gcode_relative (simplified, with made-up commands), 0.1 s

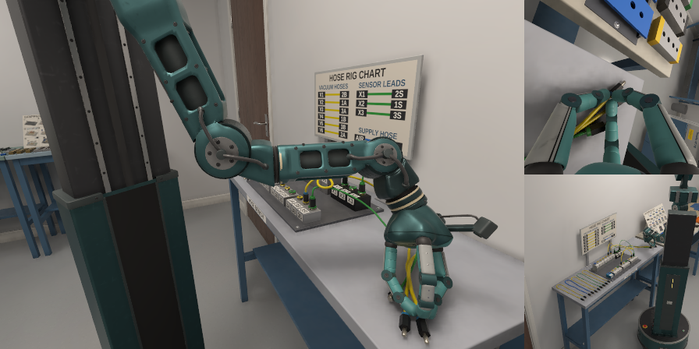R 466 170 902, 26 -56 -79, -62 -72 31, 5, tips 0 -12 152, 9 5 150, -9 5 151. Base. Camera 510 -223 1230, -63 71 -30, 76 65 -6

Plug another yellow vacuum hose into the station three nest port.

G91 G1 X0.0 Y0.0 Z0.0 A0.0 B0.0 C0.0 S18.0
